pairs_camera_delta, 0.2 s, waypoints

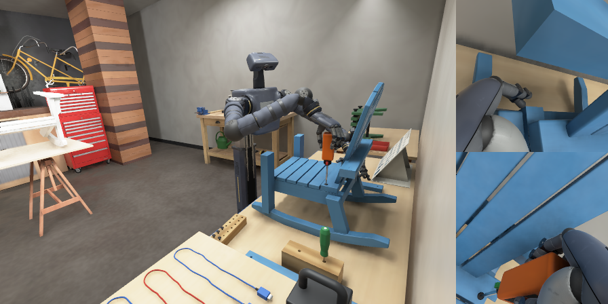R 400 -25 884, 4 98 20, 79 10 -61, 37, tips 15 20 125, 21 71 125, 5 74 125, -14 65 121, -27 68 109. L 620 83 1125, -65 61 -44, -75 -46 47, 96, tips 18 22 119, 21 -104 125, 4 -97 126, -17 -140 103, -37 -120 88. Base. Camera 664, -7 -95 -30

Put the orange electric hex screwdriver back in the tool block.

R: position x=+0 y=+1 z=+0 rotation rx=-0.3 ry=-3.3 rz=-1.0 grip=-15 thumb thumb_x=+2 thumb_y=+29 thumb_z=-8 index index_x=-1 index_y=-15 index_z=-4 middle middle_x=+0 middle_y=-13 middle_z=-4 ring ring_x=+0 ring_y=-2 ring_z=-1 little little_x=+0 little_y=+0 little_z=+0 | L: position x=+1 y=+1 z=+0 rotation rx=-0.1 ry=+0.0 rz=-0.1 thumb thumb_x=-2 thumb_y=-4 thumb_z=+1 index index_x=+0 index_y=-2 index_z=+0 middle middle_x=+0 middle_y=+0 middle_z=+0 ring ring_x=+0 ring_y=+0 ring_z=+0 little little_x=+0 little_y=+0 little_z=+0 | base forward=+0 left=+0 turn_left=+0.0
